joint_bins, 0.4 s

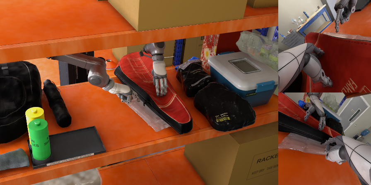R joints 71 77 -82 106 106 -28 -18, 661 -283 48, 7 14 -99, 61 78 16, 0, tips 27 85 102, 31 119 131, 6 43 71, -11 40 63. L joints 87 38 -95 105 48 -49 73, 662 -48 45, 2 -1 -100, -84 55 -2, 99, tips 10 1 135, 25 -115 134, 6 -115 135, -12 -115 131. Torso joints 687. Base. Camera 1664 -1295 1064, -56 62 -55, 72 69 5

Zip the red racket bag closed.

123 135 134 140 133 122 111 0 128 128 128 128 128 128 128 128 128 128 128 128 128 129 128 130 126 127 128 255 128 128 128 128 128 128 128 129 127 128 129 128 128 128 128 128
